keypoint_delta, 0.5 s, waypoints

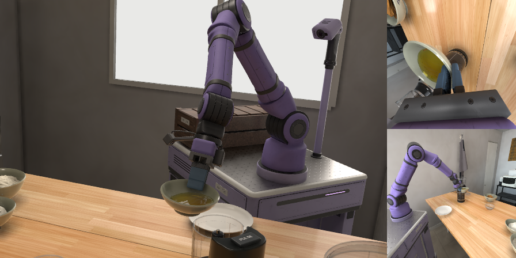R 32 389 953, -20 89 -41, 17 44 88, 7. Camera 1513, 2 25 97, 100 -6 0

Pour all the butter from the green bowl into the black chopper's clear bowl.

R510500492500503506497496493
